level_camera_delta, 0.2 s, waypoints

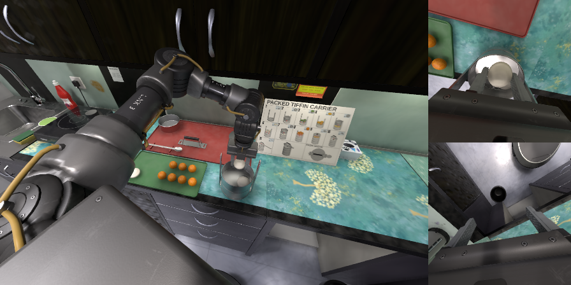R 605 336 -108, 0 100 0, -84 0 54, 110. L 108 528 415, 0 100 0, 98 0 -22, 48. Base. Head 33 44. Camera 663, 0 69 72, 100 0 0

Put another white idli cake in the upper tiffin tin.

R500500500 L500510500500499500499 B500500500 E498500
